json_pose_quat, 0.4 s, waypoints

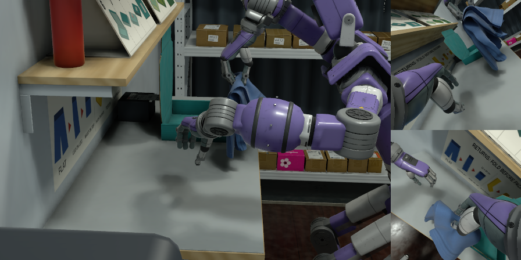R 411 174 245, -26 -4 -97, 96 13 -26, 1, tips 18 44 121, 22 62 126, 3 59 125, -13 54 122. L 512 368 108, 24 -28 -93, -47 80 -36, 45, tips 15 -17 125, 21 -77 126, 4 -77 126, -13 -77 122. Base. Camera 306 1759 655, 14 -93 -33, -99 -15 1
{"right": {"position": [0.411, 0.174, 0.245], "rotation": [0.084, -0.654, -0.745, 0.100], "gripper": 0.001, "thumb": [0.018, 0.044, 0.121], "index": [0.022, 0.062, 0.126], "middle": [0.003, 0.059, 0.125], "ring": [-0.013, 0.054, 0.122]}, "left": {"position": [0.512, 0.368, 0.108], "rotation": [0.079, -0.264, 0.946, -0.169], "gripper": 0.045, "thumb": [0.015, -0.017, 0.125], "index": [0.021, -0.077, 0.126], "middle": [0.004, -0.077, 0.126], "ring": [-0.013, -0.077, 0.122]}, "base": [0.000, 0.000, 0.000]}

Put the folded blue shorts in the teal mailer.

{"right": {"position": [0.411, 0.174, 0.246], "rotation": [0.085, -0.653, -0.745, 0.101], "gripper": 0.000, "thumb": [0.021, 0.077, 0.101], "index": [0.019, 0.032, 0.112], "middle": [0.004, 0.046, 0.119], "ring": [-0.013, 0.052, 0.122]}, "left": {"thumb": [0.015, -0.016, 0.125], "index": [0.021, -0.076, 0.126], "middle": [0.004, -0.076, 0.126]}, "base": [-0.006, -0.062, 0.027]}
